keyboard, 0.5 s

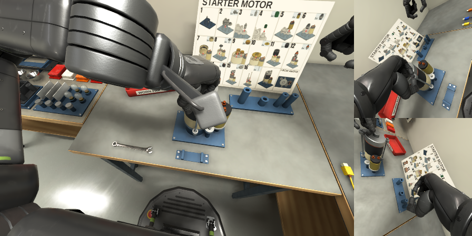R 345 204 265, 0 100 0, -63 0 78, 8, tips 17 30 106, 18 64 108, 6 43 74, -10 41 66, -21 39 60. L 45 251 202, 9 99 8, -74 12 -67, 4, tips 17 -32 106, 18 -58 107, 6 -43 74, -10 -40 66, -21 -39 59. Base. Camera 1266, -2 84 54, 100 3 0

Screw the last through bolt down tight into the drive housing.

R> a1 L> d2 e35 x4 thumb 1 -10 -5 index 2 8 -5 middle 0 0 -4 ring 0 0 -4 little 1 -1 -4
